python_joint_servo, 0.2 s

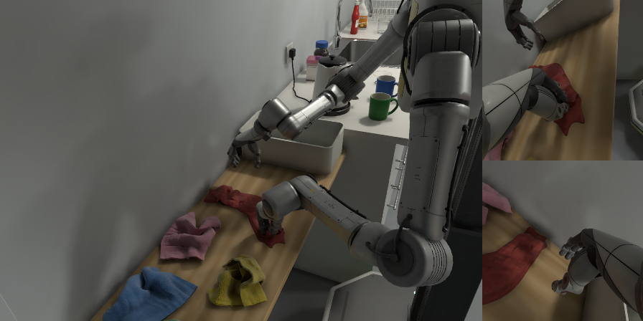R joints 33 19 -65 93 3 -75 72, 589 0 91, -1 0 -100, 100 7 -1, 59, tips 12 13 134, 25 88 136, 6 89 135, -11 89 132. L joints -6 38 -34 115 37 -51 -16, 416 221 19, 0 0 -100, -61 79 0, 0, tips 18 -48 131, 25 -61 135, 6 -58 133, -11 -58 132. Torso joints 926. Camera 139 1014 818, 35 -77 -54, -92 -38 -6
right.servo_j([0.581, 0.326, -1.140, 1.628, 0.051, -1.313, 1.253])
right.gripper.move(0.059)
right.move_thumb(0.012, 0.013, 0.134)
right.move_index(0.025, 0.088, 0.136)
right.move_middle(0.006, 0.089, 0.135)
right.move_ring(-0.011, 0.089, 0.132)
left.servo_j([-0.099, 0.670, -0.597, 2.005, 0.642, -0.887, -0.281])
left.gripper.move(0.000)
left.move_thumb(0.018, -0.048, 0.131)
left.move_index(0.025, -0.061, 0.135)
left.move_middle(0.006, -0.058, 0.133)
left.move_ring(-0.011, -0.058, 0.132)
torso.move(0.926)

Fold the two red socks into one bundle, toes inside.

right.servo_j([0.582, 0.326, -1.140, 1.627, 0.052, -1.313, 1.253])
right.gripper.move(0.060)
right.move_thumb(0.013, 0.013, 0.134)
left.servo_j([-0.098, 0.669, -0.598, 2.002, 0.641, -0.887, -0.281])
left.move_thumb(0.020, -0.072, 0.119)
left.move_index(0.022, -0.044, 0.127)
left.move_middle(0.006, -0.052, 0.131)
left.move_ring(-0.011, -0.057, 0.132)
